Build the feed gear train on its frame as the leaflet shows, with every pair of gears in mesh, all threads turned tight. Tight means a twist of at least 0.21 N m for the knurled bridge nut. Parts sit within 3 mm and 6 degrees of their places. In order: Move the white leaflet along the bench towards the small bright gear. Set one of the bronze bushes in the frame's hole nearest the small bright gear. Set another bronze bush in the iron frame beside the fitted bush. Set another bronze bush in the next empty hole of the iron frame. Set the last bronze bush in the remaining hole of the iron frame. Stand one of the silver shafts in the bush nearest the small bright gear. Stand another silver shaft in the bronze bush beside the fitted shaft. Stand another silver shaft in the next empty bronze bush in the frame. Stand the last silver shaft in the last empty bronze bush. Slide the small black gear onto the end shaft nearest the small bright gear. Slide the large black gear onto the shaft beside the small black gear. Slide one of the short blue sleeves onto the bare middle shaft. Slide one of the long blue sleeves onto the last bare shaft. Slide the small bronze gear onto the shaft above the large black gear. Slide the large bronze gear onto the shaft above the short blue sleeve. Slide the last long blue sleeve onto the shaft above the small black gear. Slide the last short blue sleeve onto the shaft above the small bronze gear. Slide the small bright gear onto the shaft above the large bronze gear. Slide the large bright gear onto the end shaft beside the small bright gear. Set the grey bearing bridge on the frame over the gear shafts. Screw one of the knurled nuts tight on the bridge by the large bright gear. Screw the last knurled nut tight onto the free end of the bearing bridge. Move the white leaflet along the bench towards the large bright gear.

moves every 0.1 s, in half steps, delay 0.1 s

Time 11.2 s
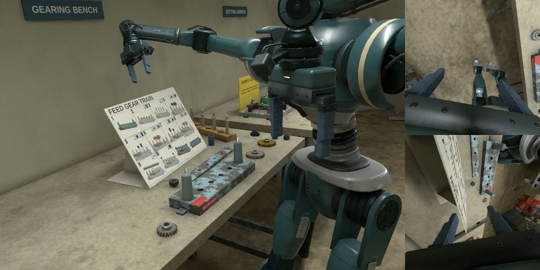C518 R440538557521578441581452466060e501509575 L538547379500600500459500591110e607474353

R485544533497516497500
R491544516499506497500
R496534505
R500518500
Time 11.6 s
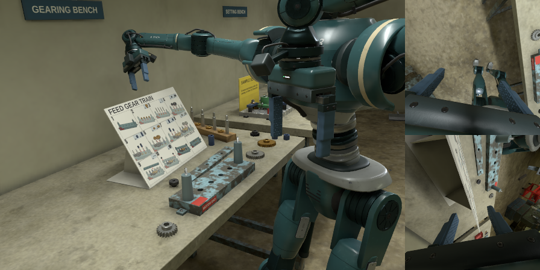C518 R437547561519577439577450461060e499512574 L538547379500600500459500591110e607474353

R502506501
hold
hold
R502516486500502500480
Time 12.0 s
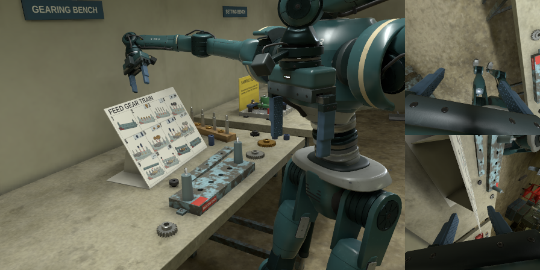C518 R438547561519577439577450461060e500512575 L538547379500600500459500591110e607474353

R505534472
R510544465
R510544465500502500476
R510542465
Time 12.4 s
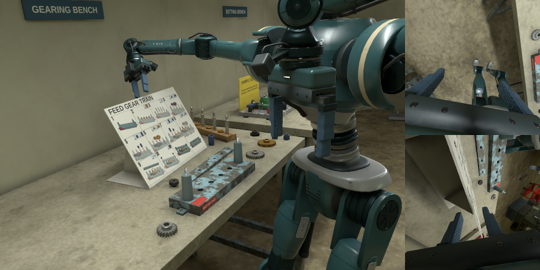C518 R439557554518577439577450460027e504516579 L538547379500600500459500591110e607474353

R509540467
R507534473
R506526479
R504514489
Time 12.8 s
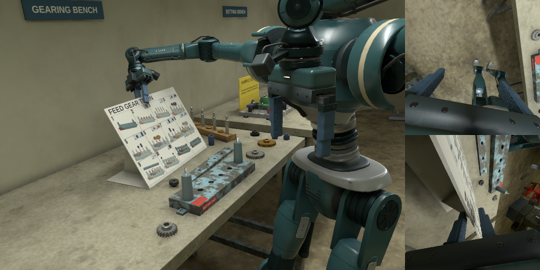C518 R441563548518577439577450460025e507518581 L538547379500600500459500591110e607474353

hold
R500500500
R498500499500500500475
hold
R500500500
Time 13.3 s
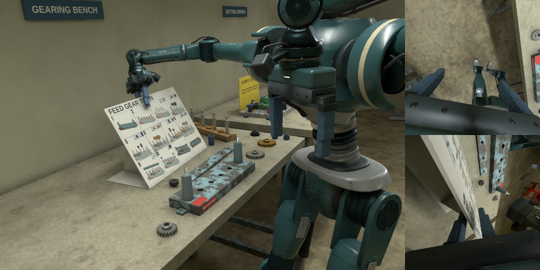C518 R441564548518577439577450460020e507518581 L538547379500600500459500591110e607474353

hold
hold
hold
R499494502500500500500
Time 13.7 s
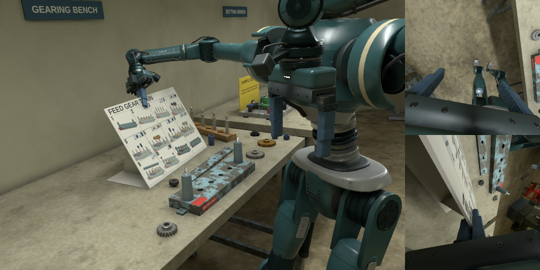C518 R441564548518577439577450460003e507518581 L538547379500600500459500591110e607474353

R499480502
R500468500
R501462498
R501464498
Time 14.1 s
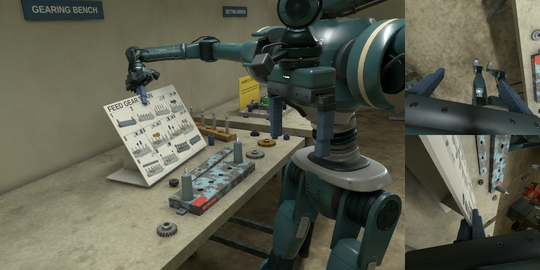C518 R441560548518577439577451460003e507517581 L538547379500600500459500591110e607474353

R500470500
R500480500
hold
hold
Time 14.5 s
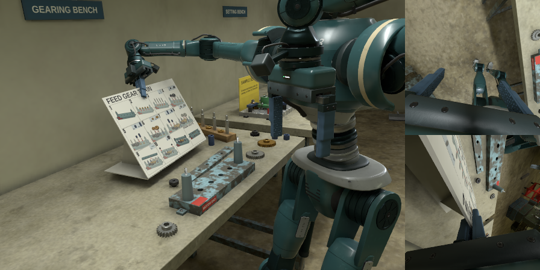C518 R441554548517577439577451460003e507517581 L538547379500600500459500591110e607474353

hold
B502501500
B509506500
B518512500
B529519500
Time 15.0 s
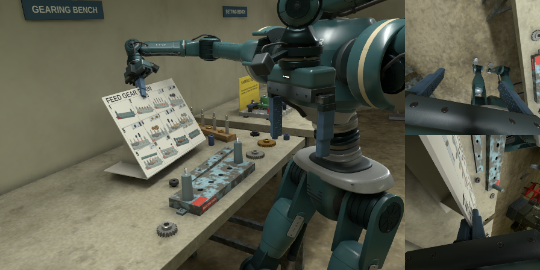C518 R440554547517577438577451460003e505517578 L537547377499600500459500591110e604474350

B537524500
B545528500
B550532500
B553534500
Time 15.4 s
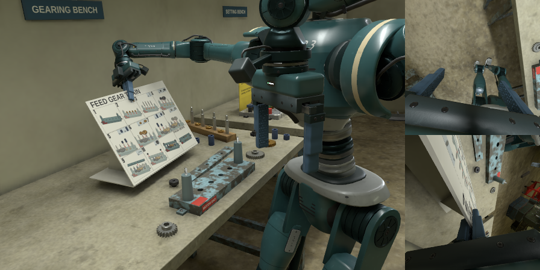C518 R428554530517577439577451460003e492517560 L526547360500600500459500591110e592474332

B555535500
B555535500
R500498500499500497500 B552534500
R500498500 B548531500
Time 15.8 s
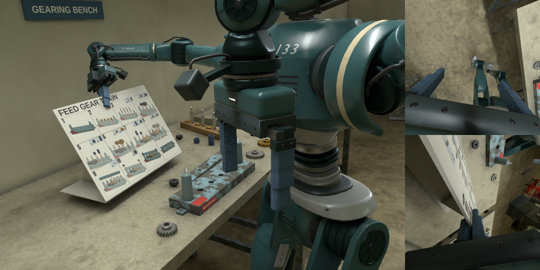C518 R411554503518577439577450460003e477516537 L508548334500600500459500591110e577474308

B543528500
B536523500
B527517500
B518511500
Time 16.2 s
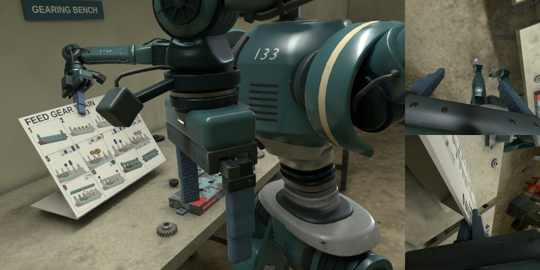C518 R401554488518577439577450460003e466516520 L498548319500600500459500591110e566474293

B508505500
hold
hold
hold
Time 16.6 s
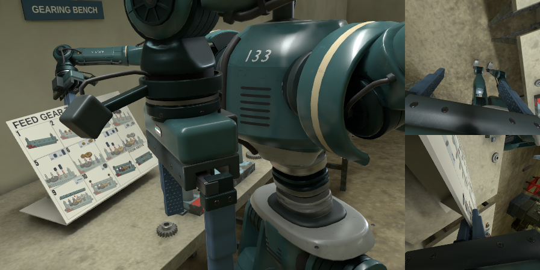C518 R399554485518577438577450460003e465516519 L496547316500600500459500591110e565474291

hold
hold
hold
hold
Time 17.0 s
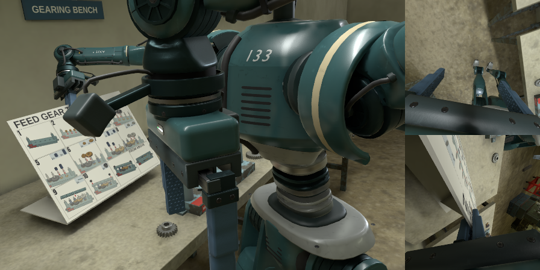C518 R399554486518577438577450460003e465516519 L496547316500600500459500591110e565474291

R502514501
R502530501500500500500
R504534501
R502526501
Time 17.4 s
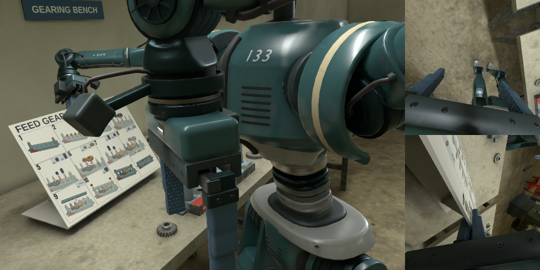C518 R399559486517577438577450460003e465518519 L496547316500600500459500591110e565474291

R502514501
hold
hold
hold
hold
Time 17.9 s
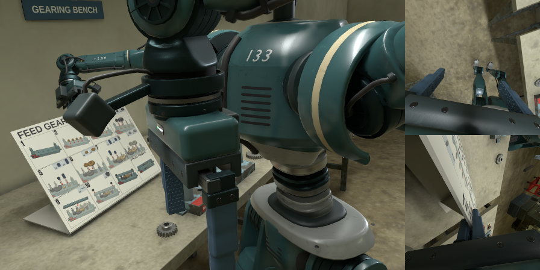C518 R399562486518577438577450460003e465518519 L496547316500600500459500591110e565474291

hold
hold
R500496500
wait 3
R501502498
R501506498
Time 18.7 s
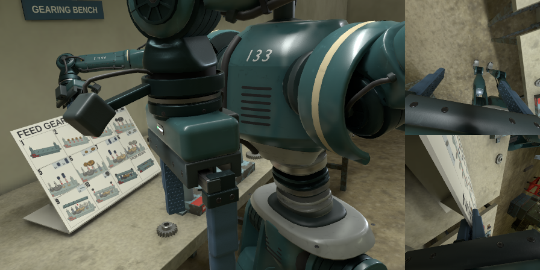C518 R399561486518577438577450460003e465518519 L496547316500600500459500591110e565474291

R502510501
R502510501
R502510501
R500506500
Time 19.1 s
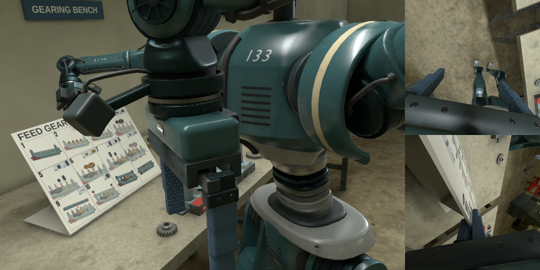C518 R399564486518577438577450460003e465518519 L496547316500600500459500591110e565474291

hold
hold
R499500502
hold
R500500500
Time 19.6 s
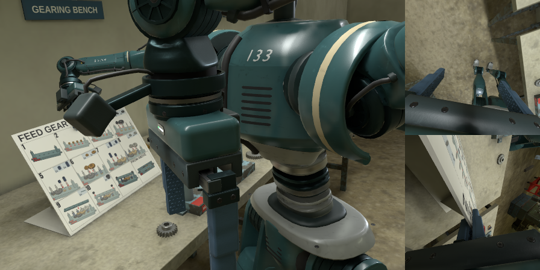C518 R399564486518577439577450460003e465518519 L496547316500600500459500591110e565474291

hold
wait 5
R500500500500500500527
hold
hold
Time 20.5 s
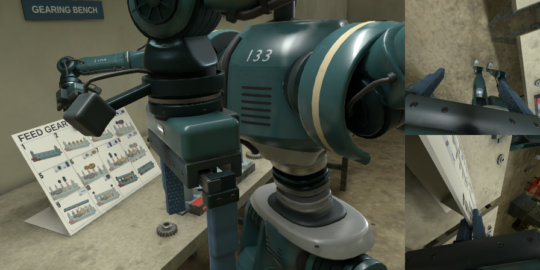C518 R399564486517577439577451460013e465518519 L496547316500600500459500591110e565474291

hold
hold
hold
R498494506500500500516
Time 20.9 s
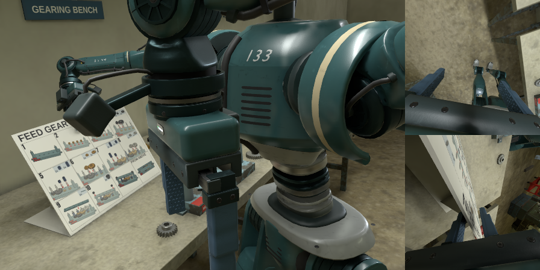C518 R399564486518577439577450460030e465518519 L496547316500600500459500591110e565474291

R495480517
R493464529
R490450541
R488444545
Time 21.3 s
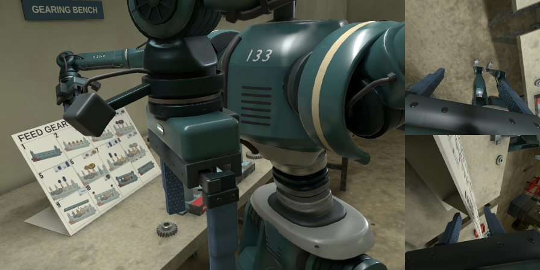C518 R397555493517577438577450460046e463517518 L496547316500600500459500591110e565474291

R490448537
R493452523
R496450509
R499452504
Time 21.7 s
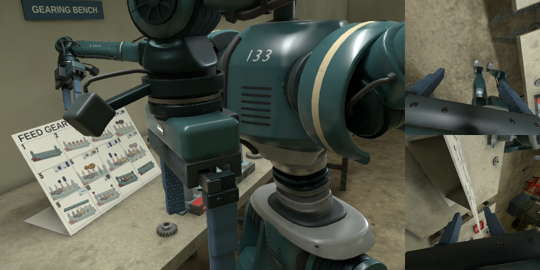C518 R396544497517577438577450460046e459513514 L496547316500600500459500591110e565474291

R500462500
R500476500
hold
R500498500
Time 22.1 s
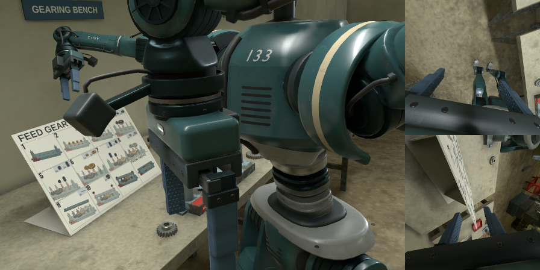C518 R396540497517577439577450460046e458511513 L496547316500600500459500591110e565474291

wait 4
R498502499
hold
hold
hold
B499499500
B495497500
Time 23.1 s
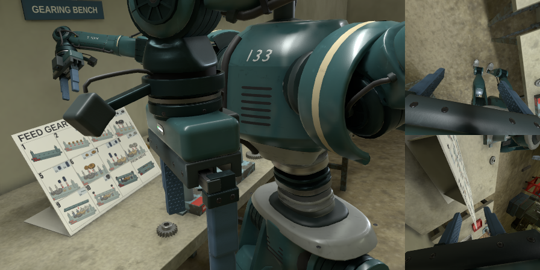C518 R396540497518577439577450460046e458511513 L496547316500600500459500591110e565474291

B488493501
B480488501
B473484502
B467480502
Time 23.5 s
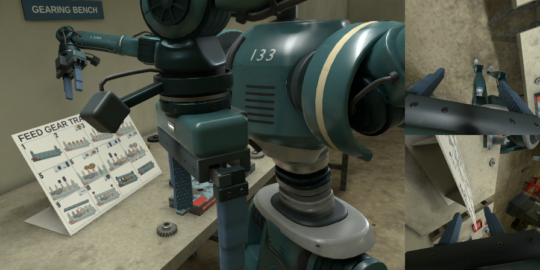C518 R401540504518577439577450460046e463511519 L502547323500600500459500591110e570474298

R501500503 B462476503
B456472503
B451470503
B447468503
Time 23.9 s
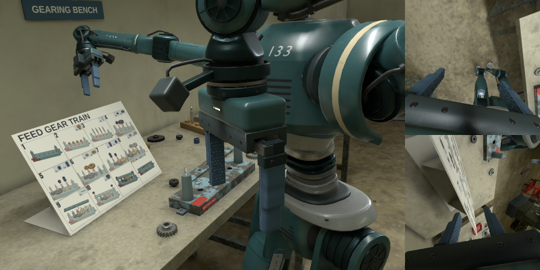C518 R410540518518577439577450461046e474511537 L513548338500600500458500591110e584474316

B444466503
B442464504
B440463504
B439462504
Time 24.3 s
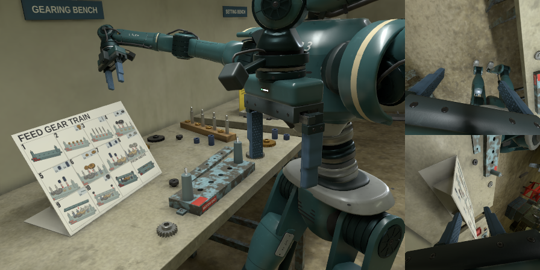C518 R428540543519577439578450462046e490511560 L532547364500600500457500590110e601474340

B439462504
B440463504
B442464503
B444466503
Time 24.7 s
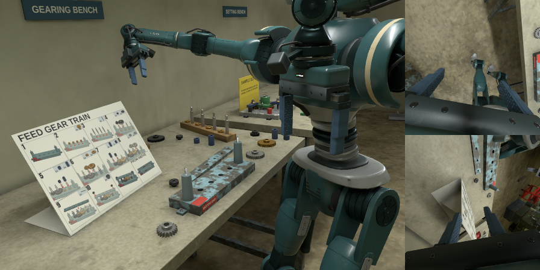C518 R444540567520577439578450463046e505511584 L550547389500600500456500590110e619474366

B448468503
B453471503
B457474503
B463477503
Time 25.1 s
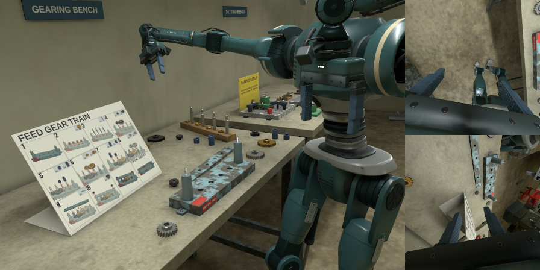C518 R455540584520577439579450463046e518511604 L563547408500600500456500590110e634474387

B469481502
B475485501
B482489501
B489493501
